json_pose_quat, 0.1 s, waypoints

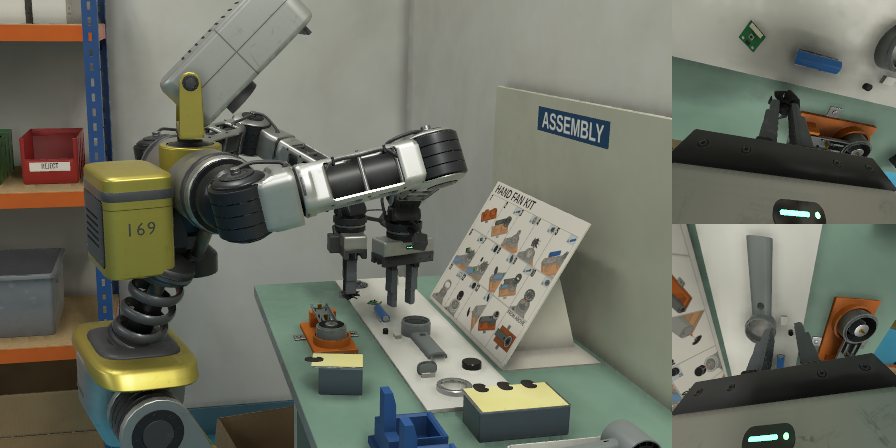R 435 -34 92, -1 1 -100, -100 -5 1, 30. L 418 144 68, 0 0 -100, -26 -97 0, 14. Base. Camera -391 -1391 604, 44 87 -23, 89 -45 1
{"right": {"position": [0.435, -0.034, 0.092], "rotation": [0.001, 0.724, -0.690, -0.005], "gripper": 0.030}, "left": {"position": [0.418, 0.144, 0.068], "rotation": [0.000, 0.991, -0.131, 0.001], "gripper": 0.014}, "base": [0.000, 0.000, 0.000]}

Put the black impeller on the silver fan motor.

{"right": {"position": [0.460, -0.042, 0.082], "rotation": [0.000, 0.625, -0.781, -0.002]}, "left": {"position": [0.397, 0.117, 0.075], "rotation": [-0.001, 0.992, -0.129, 0.000], "gripper": 0.008}}
